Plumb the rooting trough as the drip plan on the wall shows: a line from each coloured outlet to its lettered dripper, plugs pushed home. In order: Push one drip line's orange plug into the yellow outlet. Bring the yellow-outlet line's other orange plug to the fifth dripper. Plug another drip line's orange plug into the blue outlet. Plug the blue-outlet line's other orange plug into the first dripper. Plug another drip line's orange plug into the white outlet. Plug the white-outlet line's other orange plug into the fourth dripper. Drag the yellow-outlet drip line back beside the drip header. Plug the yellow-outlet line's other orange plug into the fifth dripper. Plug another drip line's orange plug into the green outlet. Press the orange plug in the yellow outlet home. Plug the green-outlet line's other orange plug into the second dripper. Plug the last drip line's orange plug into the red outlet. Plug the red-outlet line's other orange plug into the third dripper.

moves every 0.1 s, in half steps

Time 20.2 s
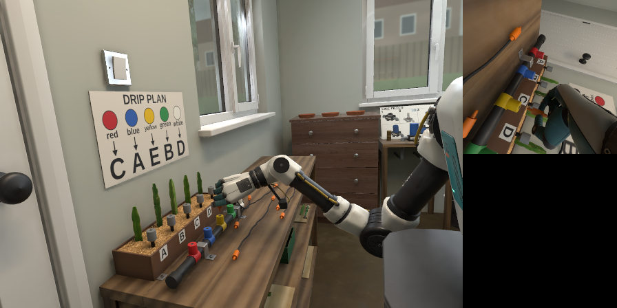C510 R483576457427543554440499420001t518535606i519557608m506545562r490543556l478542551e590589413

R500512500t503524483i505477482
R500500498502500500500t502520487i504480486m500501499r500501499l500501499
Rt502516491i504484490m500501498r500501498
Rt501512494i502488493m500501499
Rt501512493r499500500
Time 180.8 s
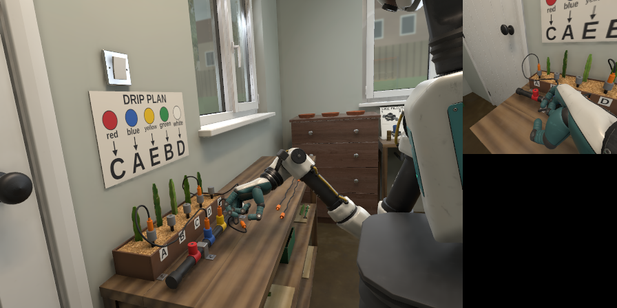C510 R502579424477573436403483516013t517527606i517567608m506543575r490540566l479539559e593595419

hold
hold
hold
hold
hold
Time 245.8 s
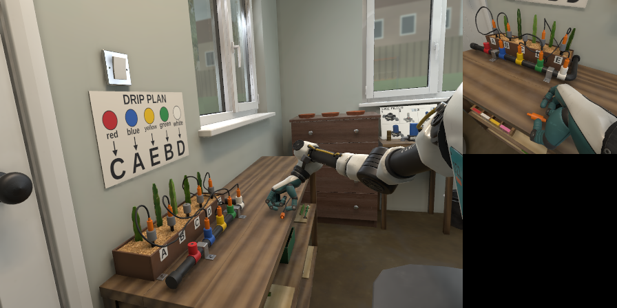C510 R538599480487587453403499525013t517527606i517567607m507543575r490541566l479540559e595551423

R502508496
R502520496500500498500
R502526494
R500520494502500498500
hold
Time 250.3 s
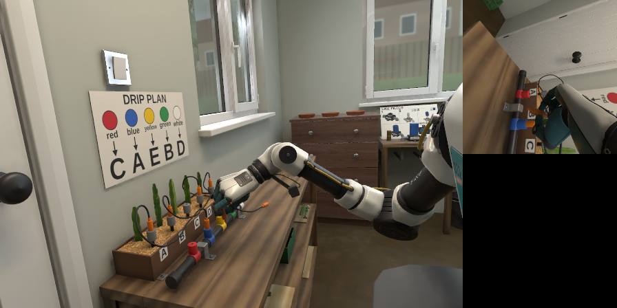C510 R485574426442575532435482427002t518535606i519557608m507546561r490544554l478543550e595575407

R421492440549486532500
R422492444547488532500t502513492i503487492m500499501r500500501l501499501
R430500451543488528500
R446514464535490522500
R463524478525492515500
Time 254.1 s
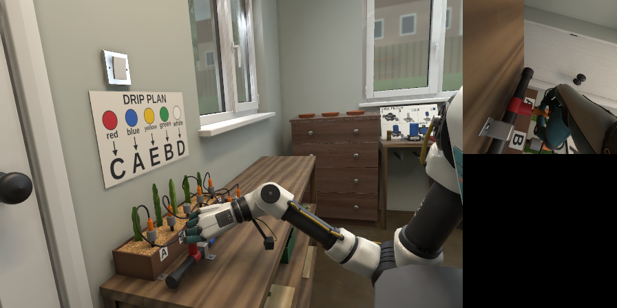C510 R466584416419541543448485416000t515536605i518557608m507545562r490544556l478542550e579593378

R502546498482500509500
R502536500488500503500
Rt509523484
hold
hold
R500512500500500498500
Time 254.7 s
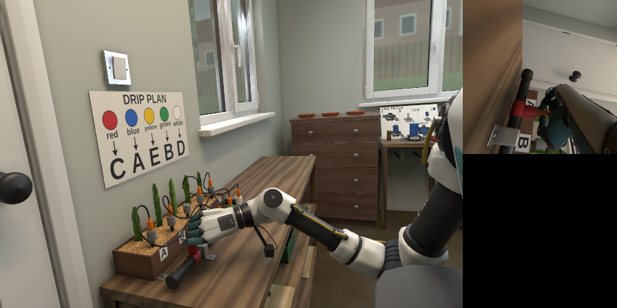C510 R466586416417539540449477417000t510537604i518558608m507545562r490544556l478542550e583593380

R500500500500498500500t508518490i504480487
R500498500t503506497i501492496
Rt500499500i500501500
R500500500502500500500t499497500i500503500
Rt499495501i499504500
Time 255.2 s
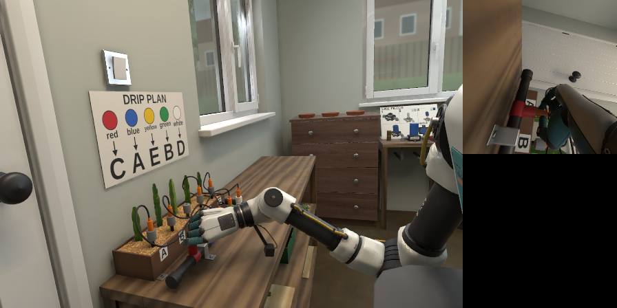C510 R466586416417540540449477417002t510536604i518560608m507545562r490544556l478542550e583592380

Rt503489501i499508499m500499505r500498504l500498504
Rt505492501i499508499m500499508r500497506l500499503
Rt506496501i500504499m500499509r500496505l501498505
R504494496t504500501r500499505l501499503
R514492493i500499501m499500504r500500504
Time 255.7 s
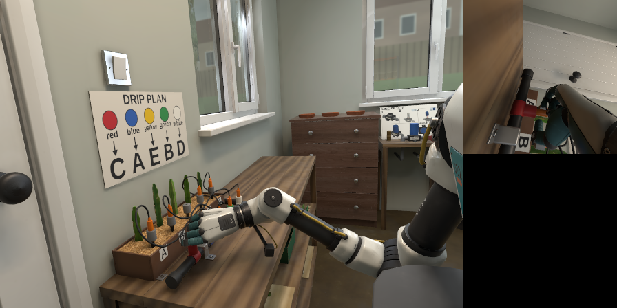C510 R466586416417539540449477417014t516527606i517568607m507543572r490540562l479539556e583592380

R529486485t501500500r500501503l500500502
R549476478498502500500t501500500i500499500r500500502
R561468477494504500500m500500501l500500502
R556468492486510499500r500500501
R539474516476518499500l501500501
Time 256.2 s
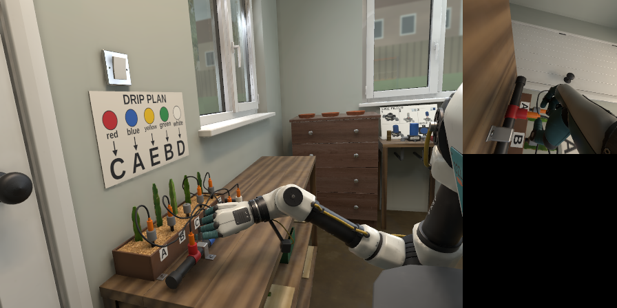C510 R476581413418541540448475419014t517527606i517567608m506543574r490540566l478539558e596591383

R526476541464528498500l501500501
R524476555456534498500
R525472561454536498500
R525472563452538498500
R525472565452538498500
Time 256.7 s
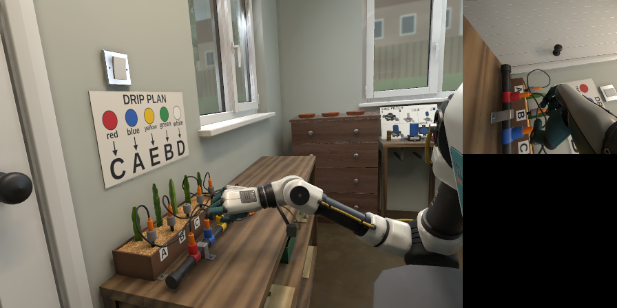C510 R484576426431558543429452449014t517527606i517567608m506543574r490540566l479539559e603586390

R525474565450540498500
R525474565452540498500
R525474565452540498500
R527476567452538498500
R529480569450538498500
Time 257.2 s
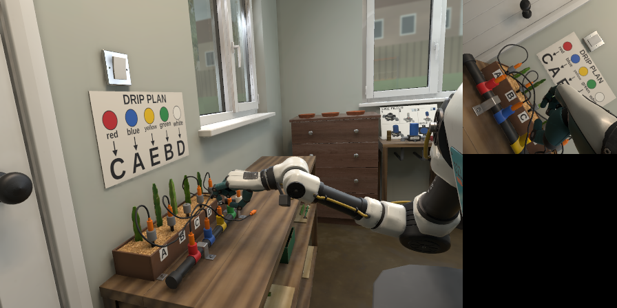C510 R491571442445575536419442496014t517527606i517567608m506543574r490540566l479539559e606578400

R529488573450538498500
R531500577450540496500
R532514580452538496500
R534522582452538498500
R536528586452538498500
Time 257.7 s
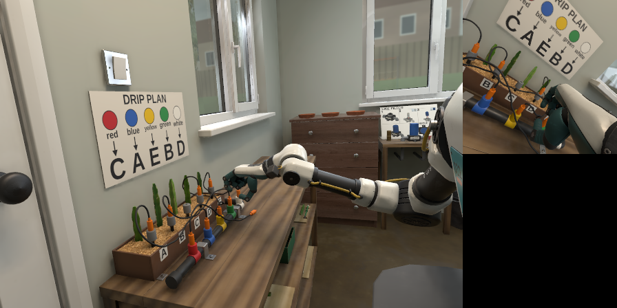C510 R499573460455588517424452544014t517527606i517567608m506543574r490540566l479539559e608568410

R536532588452538498500
R536534588452538496500
R536538586452538496500
R536544582452538496500
R531552571456536498500
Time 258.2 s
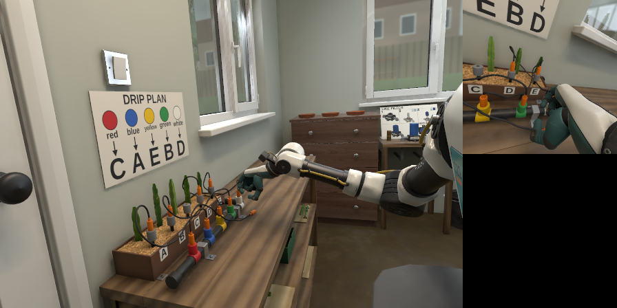C510 R507582479459591496441477577014t517527606i517567608m506543574r490540566l479539559e602564414

R522560549464528498500
R513562527474522499500
R506552508484514497500
R504538500490508498500
R502516498496504500500
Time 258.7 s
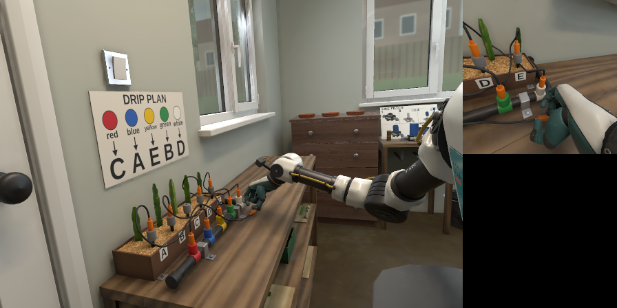C510 R510597488458588481457499590014t517527606i517567608m506543574r490540566l479539559e594567413

hold
R500496496
hold
hold
hold
hold
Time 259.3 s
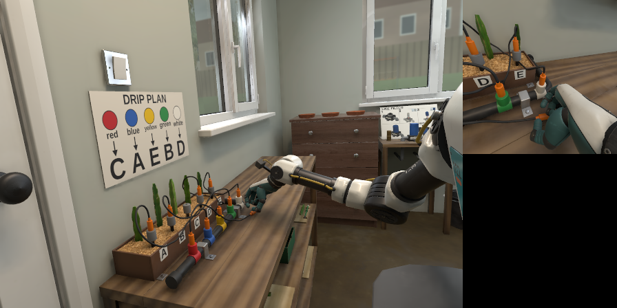C510 R510598488457588480458500591014t517527606i517567608m506543574r490540566l479539559e594567413

R502508498
R502522498
R502528496
R504522496500498498500
R512512495500488498500
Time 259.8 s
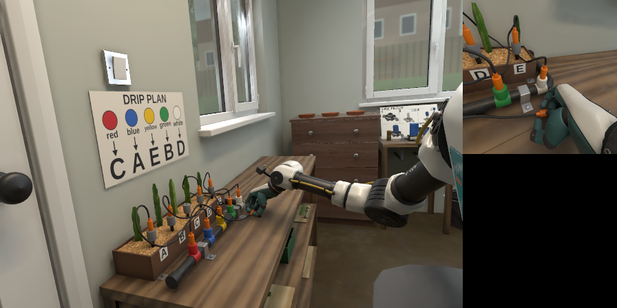C510 R511603488458588480457500590014t517527606i517567608m506543574r490540566l479539559e593569412

R522502493502476500500
R530502493500468500500
R532502493500468498500
R530502493500468498500
R528500491502468496500
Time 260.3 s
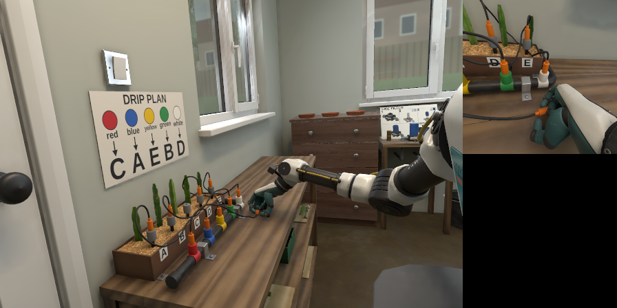C510 R517603486465589472436499577014t517527606i518568608m506543573r490540566l479539559e597564415

R518494491506478492500m500501502
R508488492515488487500
R498480492525492477500
R494474494533492471500
R492474494538490466500m500500499
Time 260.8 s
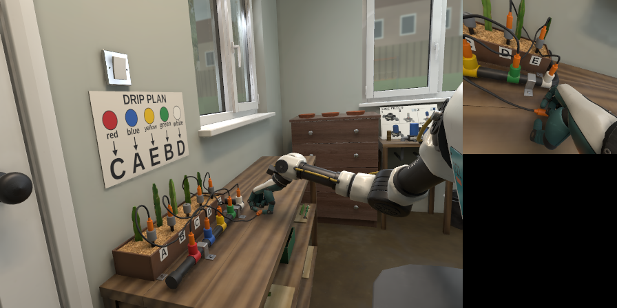C510 R519601486483597485428498569014t517527606i517567608m506544575r490540566l479539559e597564415

R494480496542490464500
R494484498544490464500
R496488498544490464500
R498492500544492462500
R500494500544492462500
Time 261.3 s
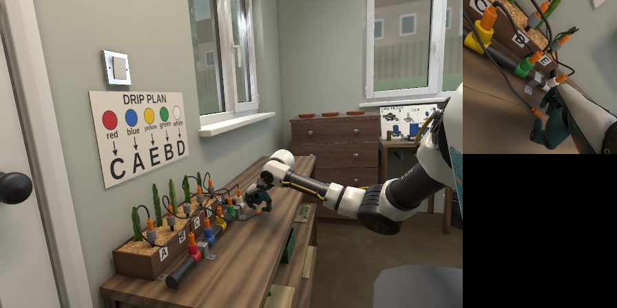C510 R519599487513597520422498563014t517527606i517567608m506544574r490540566l479539559e588572410

R500494500544490464500
R500494500539490468500
R500498500533494471500
R500498498525496479500
R500496498515498489500
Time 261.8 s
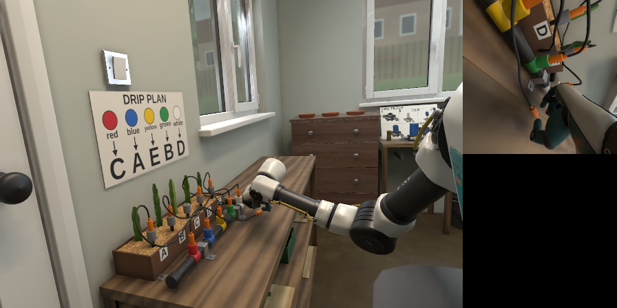C510 R519598489532583546418500557014t517527606i517567608m506544574r490540566l479539559e580579402

hold
hold
hold
R498508504500502500500
R496520510500504500500
R496526510
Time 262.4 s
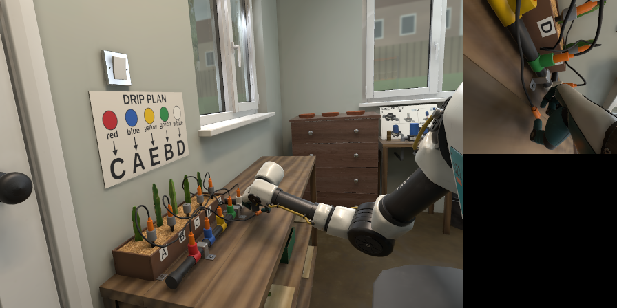C510 R519601490534582546419500559014t517527606i517567608m506544574r490540566l479539559e578579401

R500520504
R502510500
hold
hold
Rt500505500i500495500
hold
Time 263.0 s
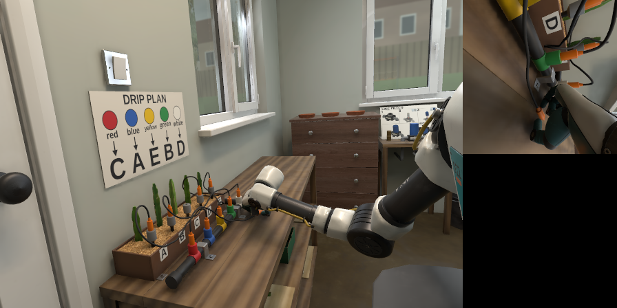C510 R519603491534582546419500559014t517527606i517567607m506544574r490540566l479539559e577580400

Ri500495500
Ri500495500
Rt500501500i500495500
Rt500502500i500495500
Rt500503500i500495500
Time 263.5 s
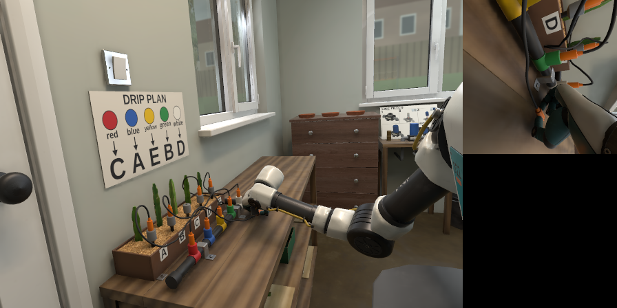C510 R519603491534582547419500559004t517532606i518559608m506544574r490540566l479539559e577580400

Rt501500500i500499500
Rt502509495i502491494m500500499r500500498l500500499
Rt503519488i504482487m500500497r500500497l500500497
Rt503522486i505480485m500500497r500500497
Rt502519489i504482488m500500497r500500497l501500497
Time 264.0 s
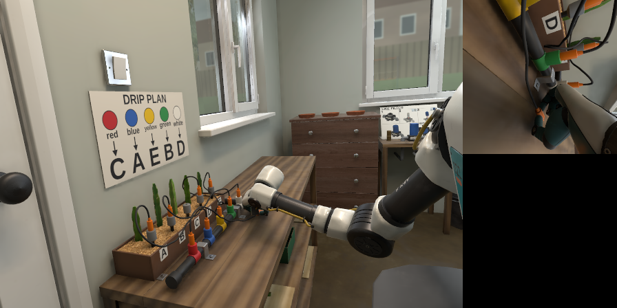C510 R519603491534582546419500559003t518534606i519558607m506544571r490540563l479539557e577580400

Rt502522486i504480486m500500497r500500497
Rt502524484i505478484m500500497r500500497l501501498
Rt503525482i506477482m500500497r500500497l500500498
Rt503526481i505475481m500500497l500500498
R500492498i506475481m500500497r500501497l500500498
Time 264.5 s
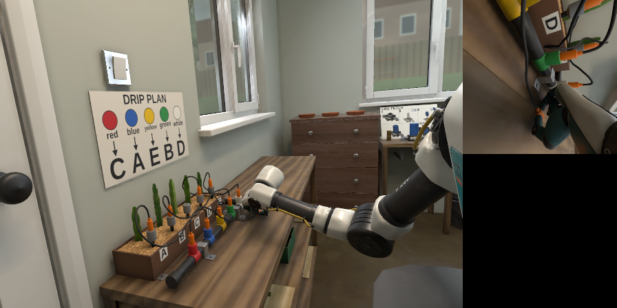C510 R519603491534582546419500559002t518534606i518558608m506544567r490540559l479540553e577580400

R500482498m500500497l500501498
R500466498t503525482i505476482m500500497
R500448498t502521486i505479486m500500497r500501498l500501499
R498432496498502502500t501517489i503482489m500501497r500501498l500501498
R494418492494502508500t501512492i503486492
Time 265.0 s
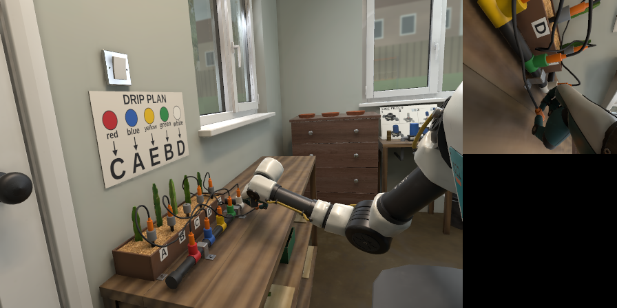C510 R519597491534582546419500559002t518534607i518558608m506544562r490541556l478541551e577578402

R487412483487506517500m500501500r499501499l500501499
R479416475479508527500r499502500
R471420467472510535500
R468418463468512541500
R464414458464514544500t501514492i503486491m500500501l500500501
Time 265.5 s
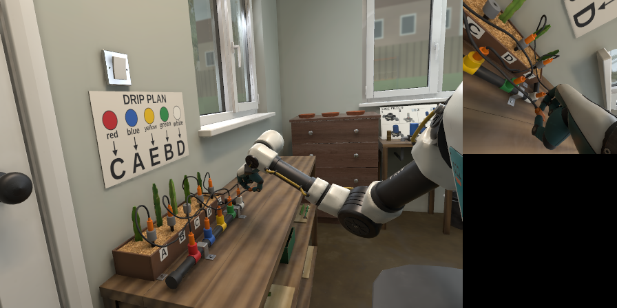C510 R513577484516594529424493565003t518534606i518558608m506545562r490543556l478542550e576571409

R464412458462514546500t501517490i504483489
R462414458464512546500t501519488i504481487
R464416458464512546500t502522486i505479485
R460426458464512546500t503524484i506477483
R452436460464514546500t504526482i506475480
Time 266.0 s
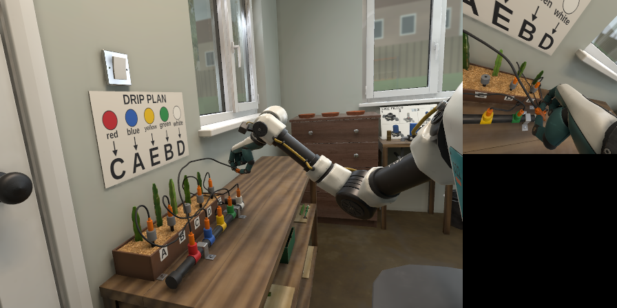C510 R502558474480598500436487576002t518534606i518558608m506545563r490544556l478542551e578562416

R440456461464514546500t503525483i506476481
R428476463464514546500t502521486i505480485m500500499r500500499l500500499
R418494464464512546500t502517490i504483489m500501498r500501498
R409510466464514546500t501512493i503487492m500500498
R405518468464514546500t501515491i503484490m501500500r500500499l501500500
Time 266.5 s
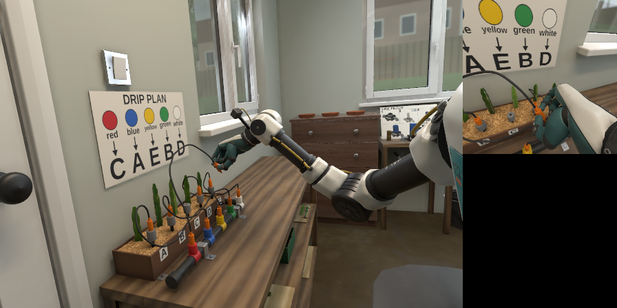C510 R483552465444580477450489586003t518534607i518558608m506546561r490544554l477542550e573565413

R401524466464514546500t502518489i504482488m500499501r500499501l501500501
R407526468468512545500t502521487i505480485
R417532470472512539500t503523485i505478483m500500501
R439542477479510531500t503525483i505476481
R461552484485508521500t503526481i506475479
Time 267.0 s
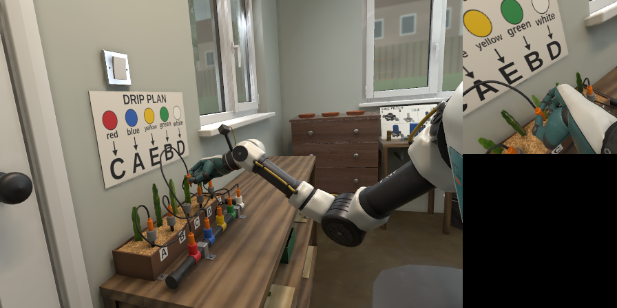C510 R461559458419549467461498592002t517534606i518558608m507545562r490543556l478542550e563574402

R480554489491504512500
R492542494496502506500t503523485i505478483
R498524496t502519489i504481487m500500498r500501498l500500499
R500510498t502514492i503485490
Rt501512493i503487491m500500499r500501499
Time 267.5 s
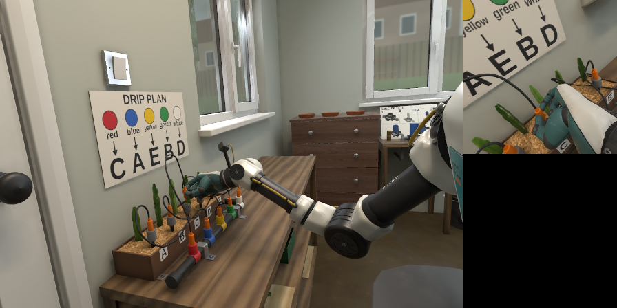C510 R458569457416543467463499593002t517534607i518558609m507545561r490544554l478542549e564577398

Rm500500501r500500501l501500501
hold
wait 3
R500500496
R498504496502500498500
R498510496
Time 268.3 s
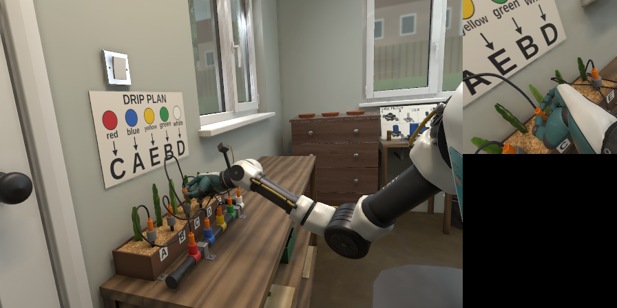C510 R458569457416543467463499593003t517534606i518558608m507545562r490544556l478542550e563578397

R500510496
R502512496
R502512496
R500512496504500502500
R502516496508500502500t502515492i504484490m500500501r500499500
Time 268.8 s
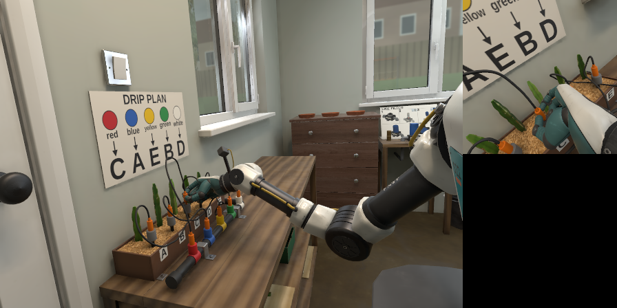C510 R457572457416543467463498593003t517534606i518558608m507545562r490544556l478542550e564578396

Rt502518490i504482488
Rt502520488i505480486
Rt502523486i505478483
Rt503525484i506476481
Rt503526483i506475480
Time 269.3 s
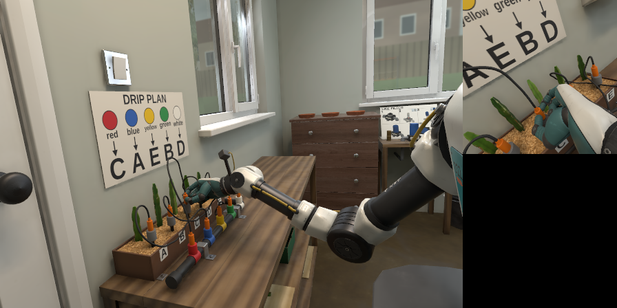C510 R458573457416544469463494593002t518534606i519557608m507545563r490543556l478542550e564579396

hold
hold
hold
hold
R502508496502500500500
R502518496512500505500
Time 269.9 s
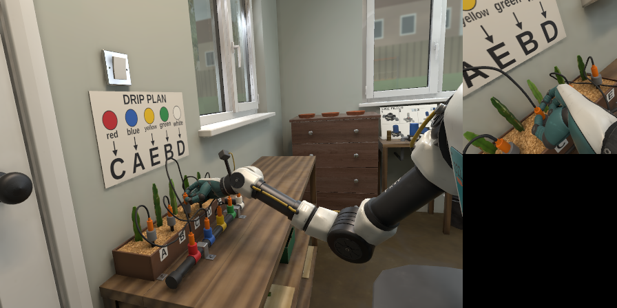C510 R458573457415543469463493593002t519535606i519558608m507545563r490543556l478542550e564579396

R502530496520500507500
R502542498526500509500
R502548498524500507500
R502544498516500503500t500525482
R502534498
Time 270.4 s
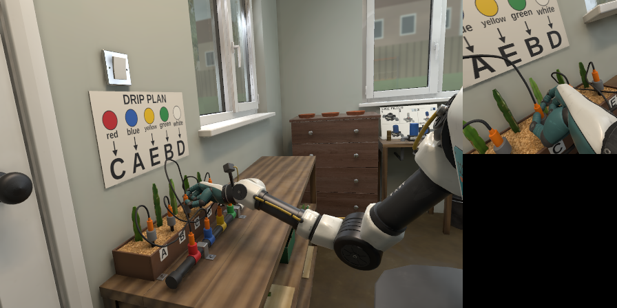C510 R458576457412542477464473589000t524537606i519558608m507545563r490543556l478542550e566582393

hold
hold
R500532498496500498500
hold
R500520496498500498500
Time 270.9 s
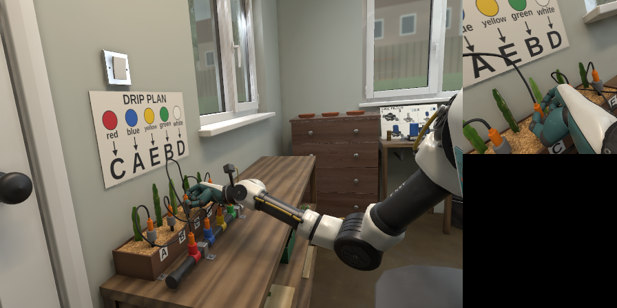C510 R458576457412542477464473589000t525537605i519558608m507545563r490543556l478542550e566582393

R500504496500500500500t499521485i505477483
R500498496t498510494i502488494
Rt500499500i500499500
Rt500498500i500502500
Rt501496501i500505500
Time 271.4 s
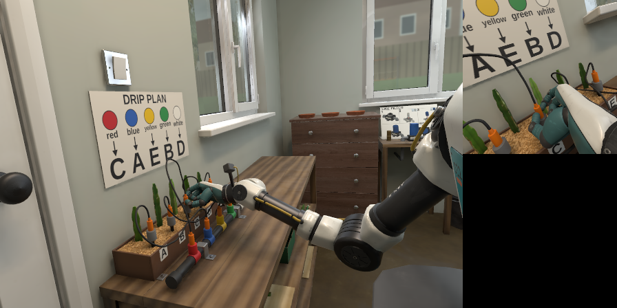C510 R458576457412542478464473589003t525534606i518560608m507545563r490543556l478542550e567582393

Rt497491502i499509499m500499504r500499502l500499501
Rt495490502i499509499m500499506r500498506l501498505
R502496496t494495501i499504500m500500506r500499505l500498504
Rt496500499m500500506r500499503l501498505
R508490498t497501499m499499505r500500502l500500503
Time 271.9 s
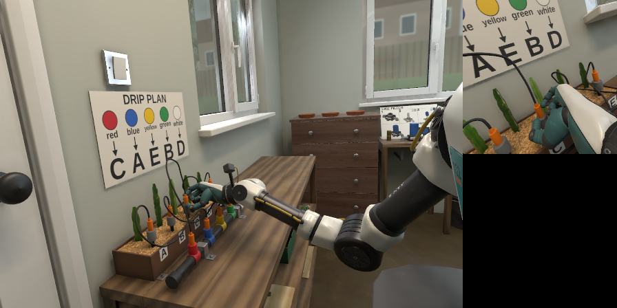C510 R458576457412542477464473589015t519526607i517568608m507544571r490541561l479539556e567582393

R516482501m499499504r500500502l500500503
R532470505r500500502l500500502
R548456508m500500501r500500502
R564448503498502496500r500500502l501500501
R570446491494504492500l501500501
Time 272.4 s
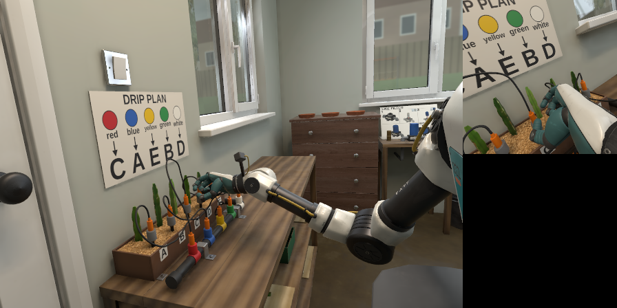C510 R466569458412542478465474590014t518526607i517567608m506543574r490541564l479539559e576582397

R567452481490506490500r500499501
R557460477490506490500r500499501
R543472478492506490500
R531480483494504492500
R519488489496502494500
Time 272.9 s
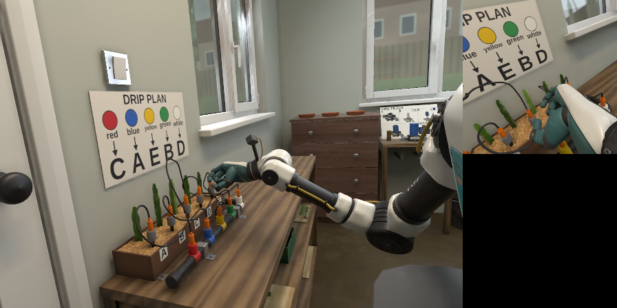C510 R479561454415548479468483593014t518526607i517567608m506543574r490540566l479539559e589579401

hold
R502496496500500500500
hold
hold
R514490503498502498500t498492501i499508500
R528482509494504494500t498490501i499509499
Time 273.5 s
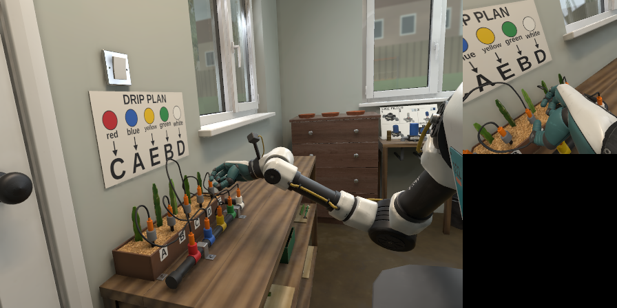C510 R481560454415549479468485594021t517522607i517572608m506544574r490540566l479539559e591579402

R549470518491508488500t498492500i499508500
R561464523489508485500
R565462523489510483500t500499499i500501500
R561464521489508485500
R547472516491508488500
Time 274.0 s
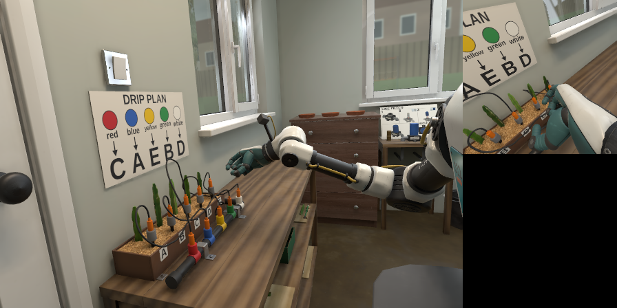C510 R494554460420556480474496596029t516517607i516577608m506544574r490540566l479539559e607562414

R532480509494504492500
R516488505496502496500
hold
hold
hold
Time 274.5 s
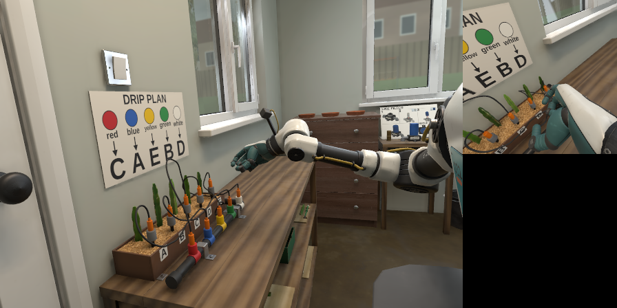C510 R498552461421558480476500597029t516517607i516577607m506544574r490540566l479539559e614552418

hold
hold
hold
hold
hold
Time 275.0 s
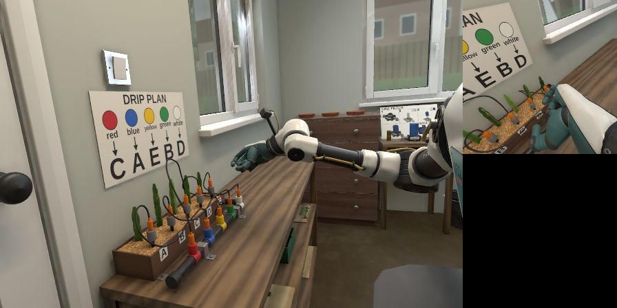C510 R498552461421558480476500597029t516517607i516577607m506544574r490540566l479539559e614552418

done
